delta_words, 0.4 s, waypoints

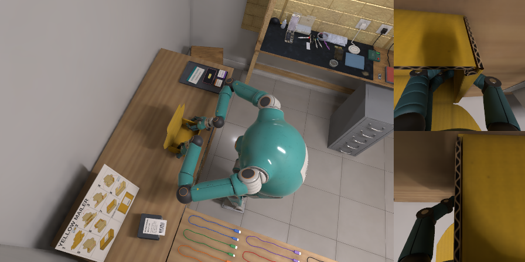R 6 1478 840, -75 59 28, -31 6 -95, 3, tips 0 -10 145, 12 11 147, -12 10 146. L -62 1485 632, -47 88 7, -31 -9 -95, 8, tips 0 8 145, 12 -17 145, -12 -16 146. Base. Camera 1510, 3 88 47, 100 -4 0

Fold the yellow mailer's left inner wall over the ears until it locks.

R right 1 up 3 away 2 tipaway 1 tipleft 1 open 7t500496500i500504500m500504500 L up 2 away 3 tipaway 0 open 7t500504500i500495500m500496500
